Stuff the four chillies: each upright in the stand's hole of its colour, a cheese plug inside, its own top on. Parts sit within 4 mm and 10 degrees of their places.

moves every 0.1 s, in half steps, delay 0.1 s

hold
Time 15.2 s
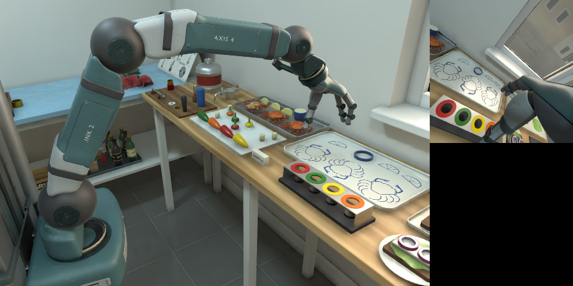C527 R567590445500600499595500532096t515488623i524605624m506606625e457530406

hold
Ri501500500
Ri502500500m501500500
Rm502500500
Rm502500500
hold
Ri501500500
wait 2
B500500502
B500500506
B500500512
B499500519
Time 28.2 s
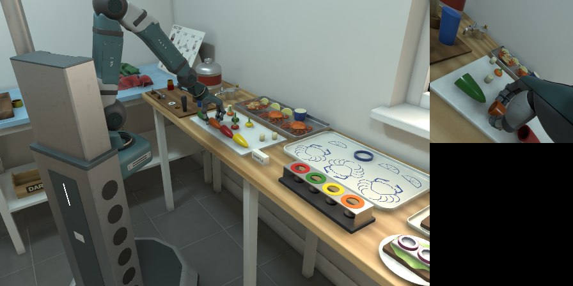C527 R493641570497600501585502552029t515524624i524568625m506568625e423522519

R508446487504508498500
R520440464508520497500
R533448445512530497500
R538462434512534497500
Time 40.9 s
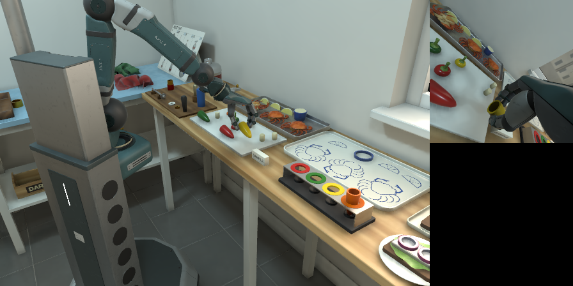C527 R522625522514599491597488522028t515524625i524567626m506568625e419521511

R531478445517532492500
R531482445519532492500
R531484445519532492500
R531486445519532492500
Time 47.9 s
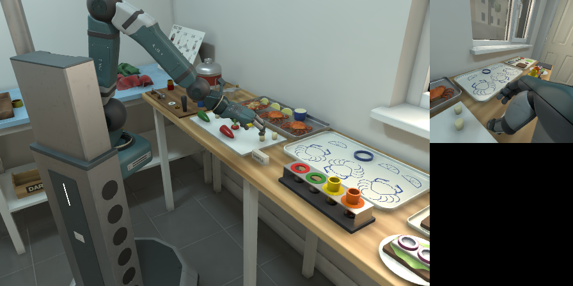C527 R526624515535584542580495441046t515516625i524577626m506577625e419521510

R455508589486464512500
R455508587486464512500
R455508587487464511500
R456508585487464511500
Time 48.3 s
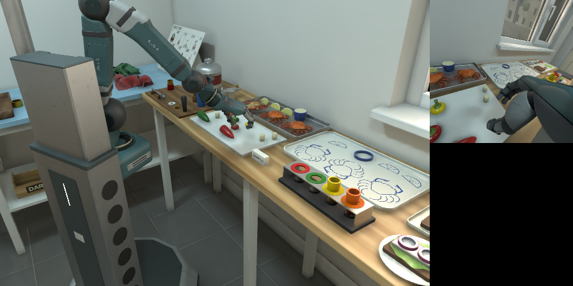C527 R517626530520590540591497460046t515516625i524577626m506577625e415521511

R456508585487464509500
R456508583487462509500
R456508583487462509500
R456508583487462509500
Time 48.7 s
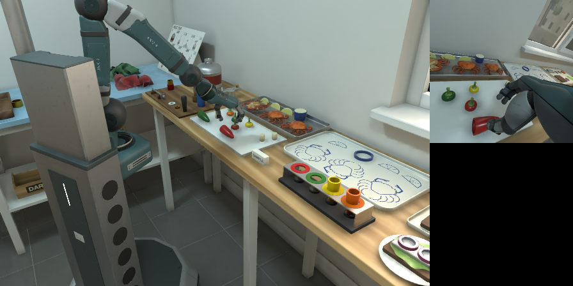C527 R506628547503594533599501488046t515516625i524577626m506577625e413521511

R456508585489462507500
R456508585489464505500
R454510583489462505500
R454510585489462505500
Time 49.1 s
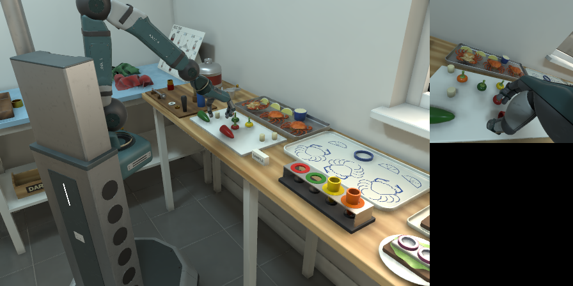C527 R499630561493597525599505510046t515516625i524577626m506577625e414521512

R451510587489462505500
R451508587489462505500
R452508585490464503500
R454508579492468503500
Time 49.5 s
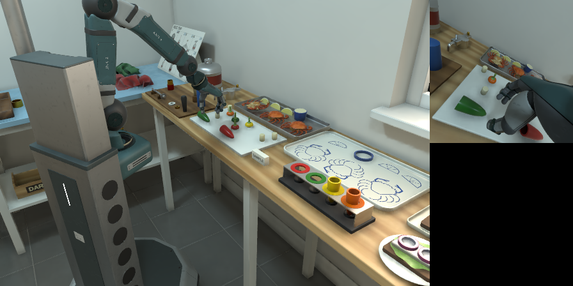C527 R488632578484598512592511538046t515516625i524577626m506577625e418521517

R462508564494474501500
R472504549496482502500
R483502528498490502500
R490500513
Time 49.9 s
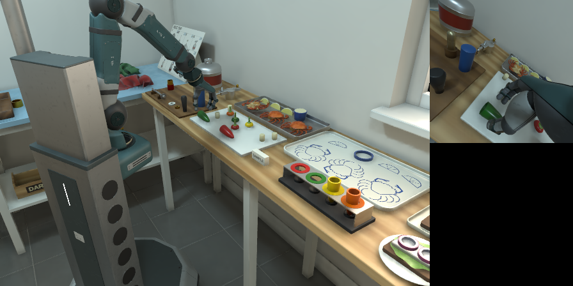C527 R482633589481598504584514552046t515516625i524577626m506577625e420522521

hold
hold
hold
hold
R500522500t500508500i500494500m500495500
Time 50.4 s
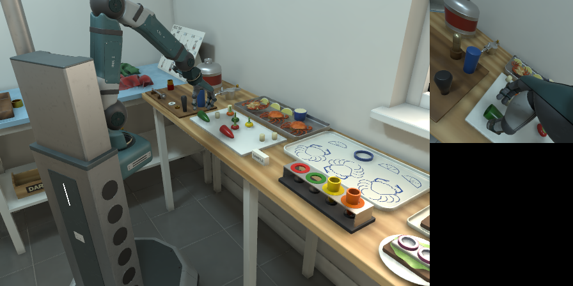C527 R481633590481598504584514553046t515516625i524577626m506577625e420522521

R500542500
R500546500t500508500i500494500m500495500
R500532500t500506500i500493500m500495500
R500516500t500505500i500493500m500495500
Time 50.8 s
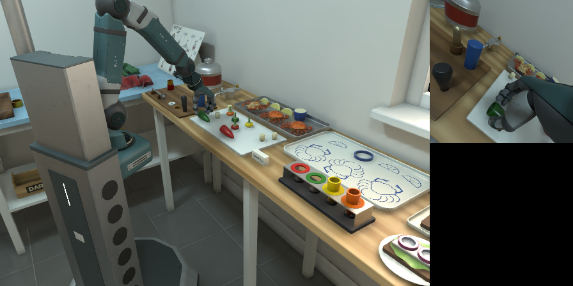C527 R481640590481598504584514553032t515524625i524571626m506572625e424523525

Rt500501500i500498500m500495500
Rm500495500
Rt501506499i499495499m500499500
Rt501509498i499494499m500499499
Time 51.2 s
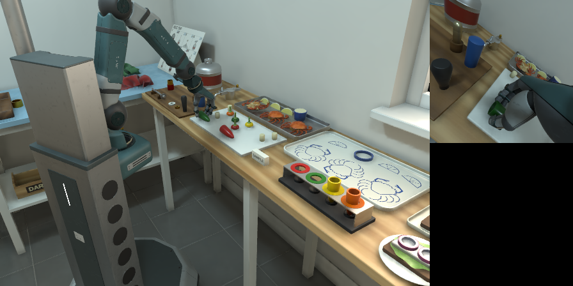C527 R481641590481598504584514553030t515524625i524569626m506568626e425524526

hold
hold
hold
R500498498
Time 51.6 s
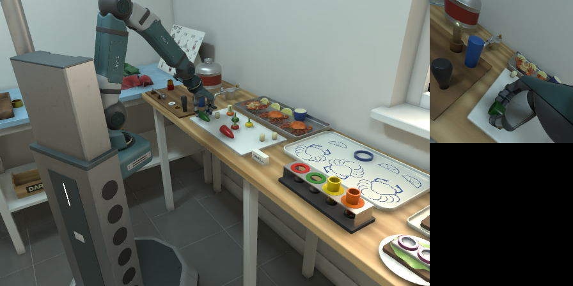C527 R481641590481598504584514553028t515525625i524568626m506568625e425524526

R500492498
R502472496502504498500
R507452489506508499500
R518436468510520497500
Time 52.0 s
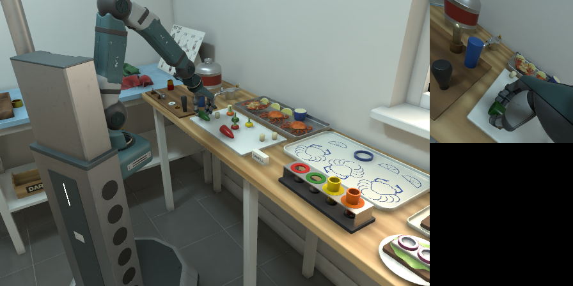C527 R481638590482598506585513552028t515525625i524568626m506569625e421522522

R528432447514528498500
R536438436517534496500
R540450430517536496500
R543462429515536496500
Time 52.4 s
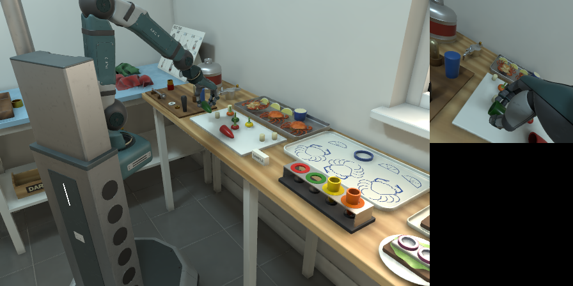C527 R486626581486597517593507537028t515525625i524568626m506569625e413521514

R543466427515536496500
R543472427515536494500
R543474427517536492500
R541478426517536492500
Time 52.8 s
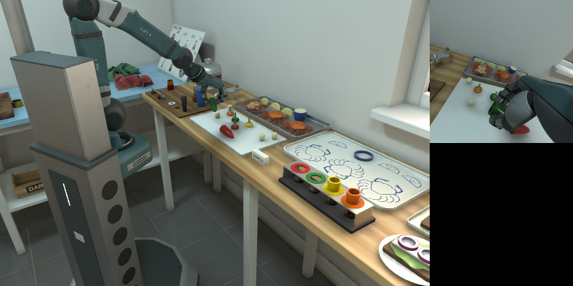C527 R494618568495595531599501513028t515525625i524568626m506569625e405521508

R541478426517536492500
R541482426517536492500
R541484426517536492500
R541486426517536490500
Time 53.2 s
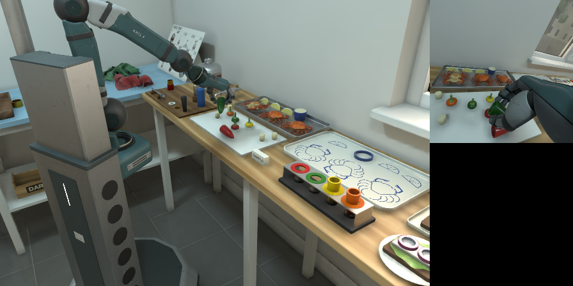C527 R503614555510590542599496487028t515525625i524568626m506569625e399521507

R541486426518534488500
R541486424518534488500
R541488424518534488500
R541492422518534486500
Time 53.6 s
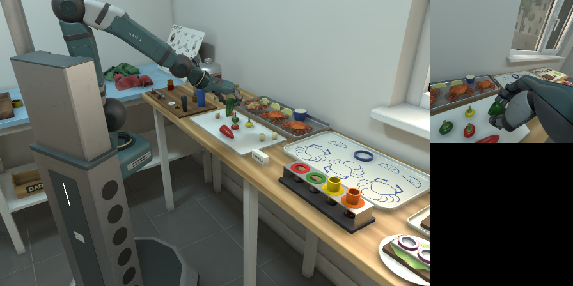C527 R512610539529582549591492459028t515525625i524568626m506569625e398521508

R543492423518534486500
R544492421520534484500
R544494421520532484500
R546496419518532482500
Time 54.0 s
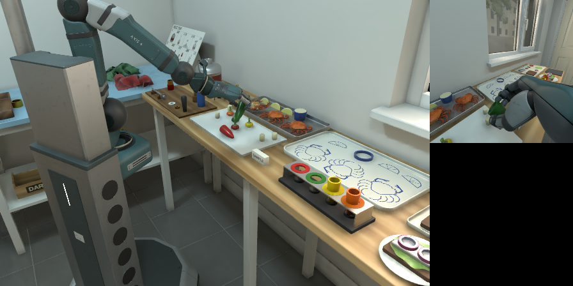C527 R521608524549571551578490438028t515525625i524568626m506569625e404521510

R548496417518530482500
R549498413518530480500
R549500411521530478500
R551502409521528476500
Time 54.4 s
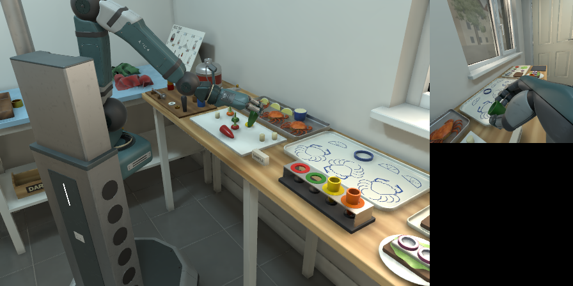C527 R530606510565559548564491424028t515525625i524568626m506569625e412521510

R553504408521528476500
R556506404519526476500
R558508398519526474500
R558512398519524474500
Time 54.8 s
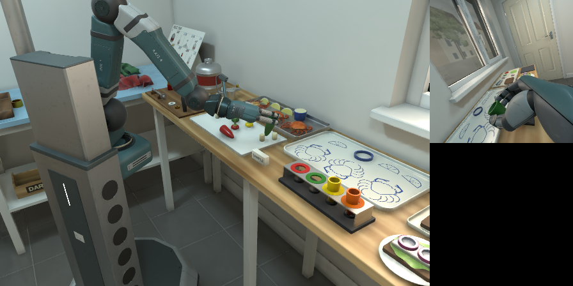C527 R542606492582540541548494412028t515525625i524568626m506569625e428523506

R559518396519522474500
R559524396517520474500
R558530398515518476500
R555538406515516478500
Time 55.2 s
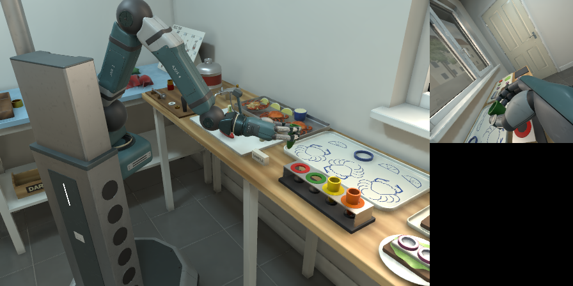C527 R554608472593519532533499406028t515525625i524568626m506569625e446530498

R548544417513512479500
R536546436510508483500
R521542458505506489500
R509526477
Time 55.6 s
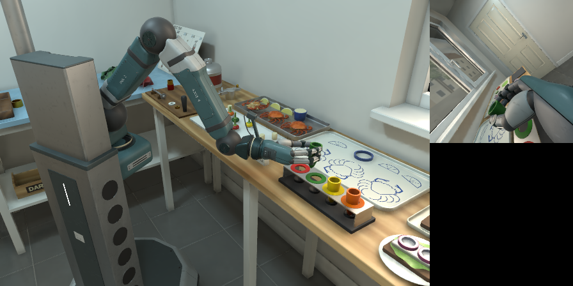C527 R564615455597503525525503403028t515525625i524568626m506569625e462542489

hold
hold
hold
R498506498498500484500
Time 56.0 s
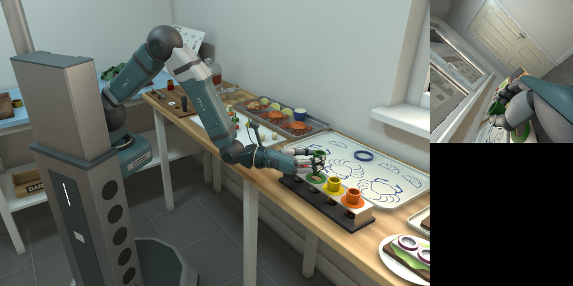C527 R566619452597501524524503403028t515525625i524568626m506569625e465546487

R498516498496500469500
R498532498497500475500
R498540500
R498542502500500496500
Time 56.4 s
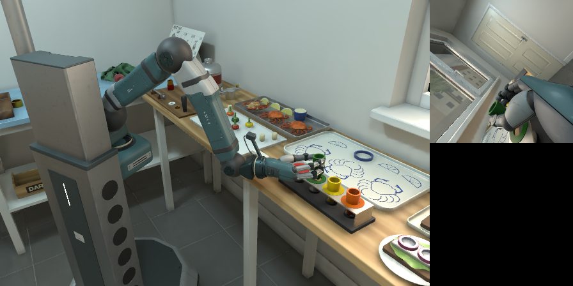C527 R565622452596487524524498403028t515525625i524568626m506569625e471553484

R500542500
R500534500
R500520500
R500508500
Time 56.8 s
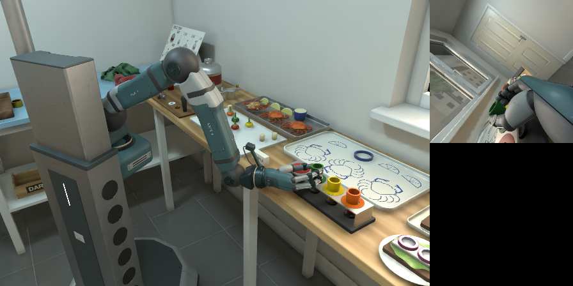C527 R565630452596486524524498403028t515525625i524568626m506569625e476560482

R500504500
hold
hold
Rt500505499i500496499
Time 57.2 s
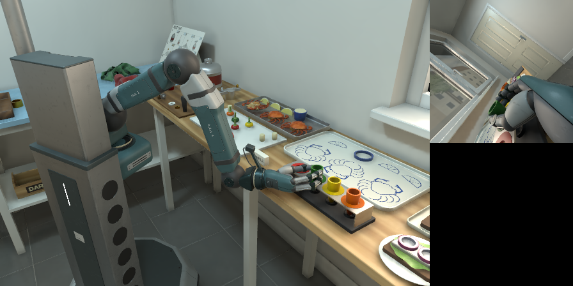C527 R565631452596486524524498403028t515525625i524568626m506568625e476561482

R500498500t500502500i500499500m500499500
Rt500499500i500501500m500501500
R500498500t500497500i500504500m500504500
R500494500t500495500i500505500m500506500
R500488502500500502500t501491499i499510499m500509500
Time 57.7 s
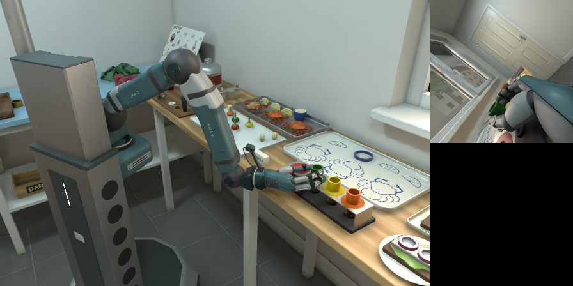C527 R565630452596486524524498403031t514523625i524570626m506570625e476561482

R495470507495500505500t501494499i499507499m500505500
R488452519491500511500i500504499
R475450539484498520500
R463460560479494526500i500499500
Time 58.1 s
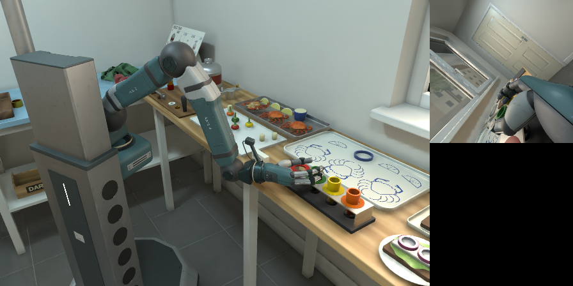C527 R564625454597491524524496403046t515516624i524578625m506577625e472554484

R457474571476492529500
R457484571476490529500
R460492570474490529500
R462496566474488529500
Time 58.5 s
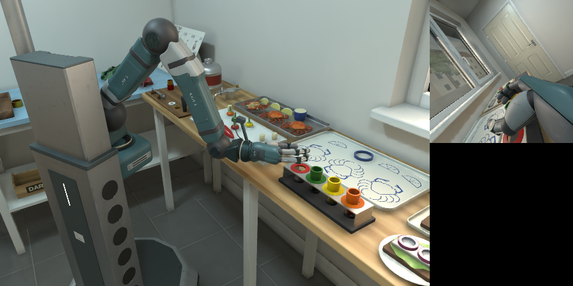C527 R556620467595514528530486406046t515516624i524577625m506577625e460540492

R464498566475486527500
R466500562475486527500
R468502563473484527500
R469502559473484525500
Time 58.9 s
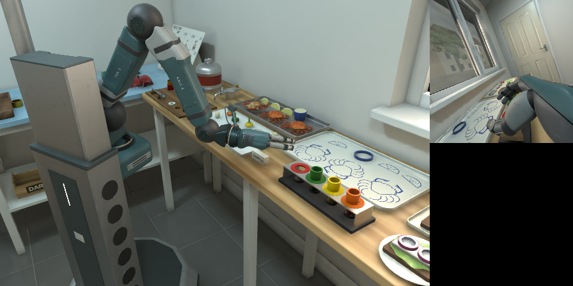C527 R547620481586541532544475413046t515516624i524577625m506577625e447530500

R469500559475482525500
R471502557475482525500
R471504557475480523500
R471506555475478523500
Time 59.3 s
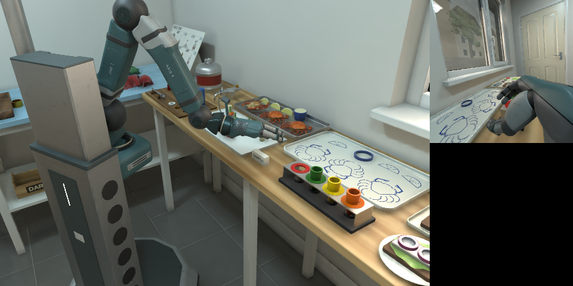C527 R540622492573561532559469425046t515516624i524577625m506577625e437526505

R471504555475478521500
R473504555475476521500
R474506553475476521500
R474506553476474519500
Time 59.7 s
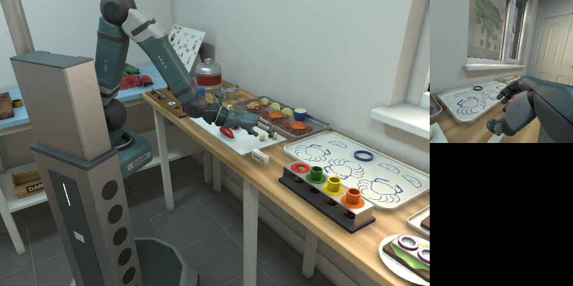C527 R533623503557576530574467442046t515516624i524577625m506577625e429523508

R474506553476474517500
R474506553476474517500
R474508551476472517500
R474508553478472518500
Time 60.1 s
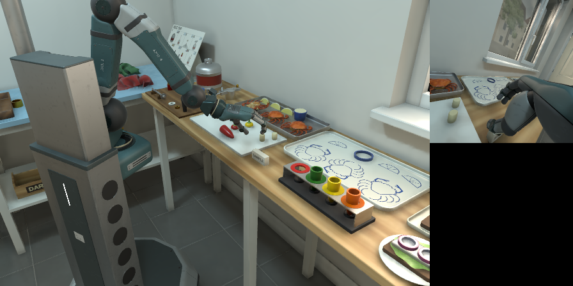C527 R528625512544586525586469459046t515516624i524577625m506577625e424522510

R474508553478470516500
R474506553478470516500
R474508553478470514500
R474510553480470514500
